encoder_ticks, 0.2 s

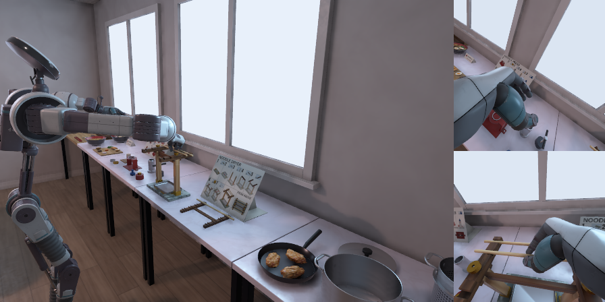R joints 100 50 -100 107 56 -37 93, 744 -76 1089, 3 59 -81, 99 -10 -3, 0, tips 23 46 153, 24 72 155, 9 56 78. L joints 72 97 -65 128 40 -36 126, 616 431 1231, 58 -58 -58, -70 -71 0, 47, tips 21 -24 153, 30 -91 155, 6 -91 154. Torso joints 550. Base. Camera -161 -1717 1577, 62 74 -26, 77 -63 3
3180,2618,905,3260,2682,1627,3105,0,23,46,153,24,72,155,9,56,78,2864,3147,1304,3510,2505,1635,3477,47,21,-24,153,30,-91,155,6,-91,154,550,0,0,2048

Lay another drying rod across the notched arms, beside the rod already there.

3174,2617,906,3258,2675,1629,3108,0,25,52,151,25,65,153,9,56,78,2864,3147,1304,3509,2505,1635,3477,46,21,-24,153,30,-91,155,6,-91,154,550,0,0,2048
